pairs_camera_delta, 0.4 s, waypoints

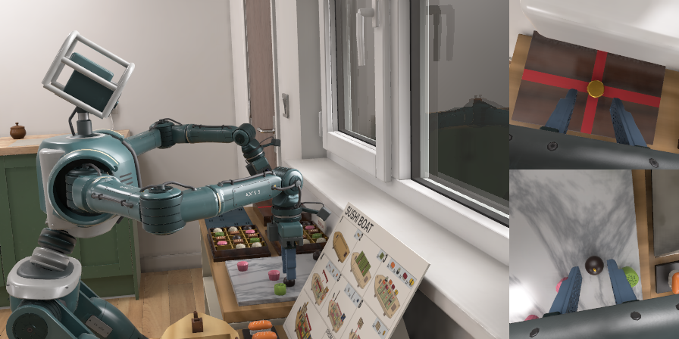R 79 231 1506, 5 98 17, 15 16 -97, 36. L 62 67 2180, 46 86 22, 14 17 -97, 46. Base. Camera 544, -5 -98 -18

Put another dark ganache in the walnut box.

R: position x=+0 y=+12 z=+2 rotation rx=+0.1 ry=+0.0 rz=-0.1 grip=-1 | L: position x=+0 y=+0 z=+0
